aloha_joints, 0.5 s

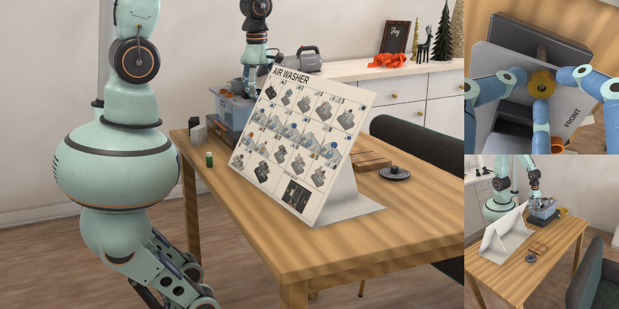R joints -3 2 131 0 38 -169, 318 18 165, 0 0 -100, -99 14 0, 34, tips 0 -25 146, 22 12 146, -22 12 147. Torso joints 259. Base. Camera -182 -1335 496, 28 90 -34, 95 -31 -4
[-0.053, 0.032, 2.291, -0.008, 0.670, -2.946, 0.24, 0.000, -0.025, 0.146, 0.022, 0.012, 0.146, -0.022, 0.012, 0.147, 0.259, 0.000, 0.000, 0.000]

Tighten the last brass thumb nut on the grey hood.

[-0.053, 0.031, 2.292, -0.008, 0.668, -2.915, 0.17, 0.000, -0.020, 0.146, 0.018, 0.010, 0.146, -0.017, 0.010, 0.147, 0.259, 0.000, 0.000, 0.000]
